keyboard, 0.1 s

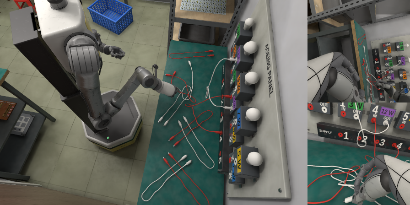R 84 984 567, 17 92 35, 90 0 -44, 0, tips 19 46 123, 24 56 125, 7 49 67, -11 47 60. L -253 990 843, 47 -27 -84, -84 -43 -33, 11, tips 16 -31 123, 18 -70 124, 7 -47 80, -11 -44 71. Base. Camera 1868, -2 90 45, 100 2 0

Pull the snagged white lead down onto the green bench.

R> d3 f6 s6 i1 e4 l1
